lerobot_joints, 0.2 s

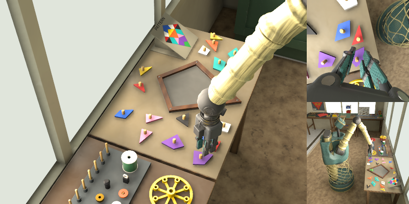R joints 152 -10 7 128 12 -24 136, 570 -128 60, 0 -1 -100, -69 72 0, 24. Torso joints 479. Base. Camera 522 787 1281, 16 -65 -74, -97 -23 -2
{"j1.pos": 152.5, "j2.pos": -9.6, "j3.pos": 6.8, "j4.pos": 127.6, "j5.pos": 12.0, "j6.pos": -24.3, "j7.pos": 136.0, "grip.pos": 21, "t1.pos": 478.6, "forward.pos": 0.0, "left.pos": 0.0, "turn_left.pos": 0.0}

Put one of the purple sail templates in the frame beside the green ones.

{"j1.pos": 152.0, "j2.pos": -9.7, "j3.pos": 7.2, "j4.pos": 127.5, "j5.pos": 12.8, "j6.pos": -23.8, "j7.pos": 136.5, "grip.pos": 21, "t1.pos": 478.7, "forward.pos": 0.0, "left.pos": 0.0, "turn_left.pos": 0.0}
